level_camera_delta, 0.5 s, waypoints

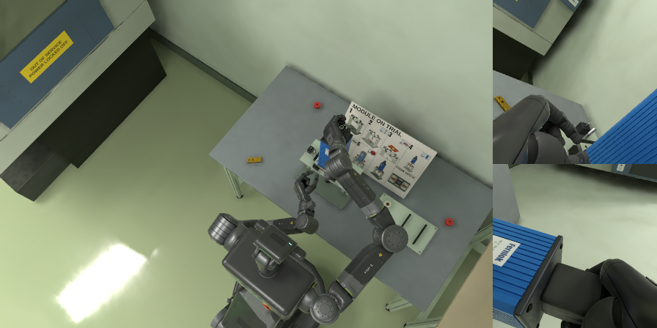R 209 1509 743, 63 45 63, -70 -2 72, 19, tips 15 30 122, 20 68 123, 4 58 121, -13 62 121, -28 65 109. L 97 1749 645, 60 24 76, 78 1 -62, 3, tips 15 -33 124, 16 -60 125, 6 -44 74, -10 -40 66, -22 -39 59. Base. Camera 2026, -10 92 37, 99 10 0

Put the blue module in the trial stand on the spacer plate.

R497499496500501499485t500525491i500482495m500500501r500500500l500500500 L500500500500500500499t500500500i500500500m500500500r500500500l500500500 B500500500
